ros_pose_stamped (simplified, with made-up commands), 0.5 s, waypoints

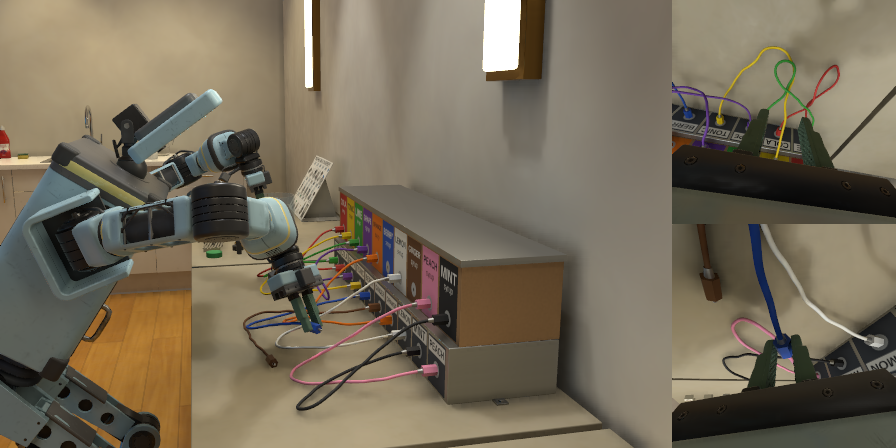R 519 -276 85, 29 -40 -87, 81 58 0, 19. L 479 304 230, 26 0 -96, -1 100 0, 38. Base. Camera 302 -1615 557, 19 96 -19, 98 -20 -1
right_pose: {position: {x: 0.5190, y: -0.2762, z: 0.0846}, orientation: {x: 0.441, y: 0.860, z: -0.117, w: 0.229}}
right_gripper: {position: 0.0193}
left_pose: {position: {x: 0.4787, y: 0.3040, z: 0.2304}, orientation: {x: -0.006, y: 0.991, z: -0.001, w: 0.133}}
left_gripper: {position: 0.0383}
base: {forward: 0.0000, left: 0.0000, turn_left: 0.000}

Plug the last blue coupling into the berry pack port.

right_pose: {position: {x: 0.5293, y: -0.1793, z: 0.1635}, orientation: {x: 0.238, y: 0.935, z: -0.066, w: 0.253}}
right_gripper: {position: 0.0003}
left_pose: {position: {x: 0.4790, y: 0.3041, z: 0.2302}, orientation: {x: -0.006, y: 0.991, z: -0.001, w: 0.133}}
base: {forward: -0.0001, left: -0.0001, turn_left: 0.000}
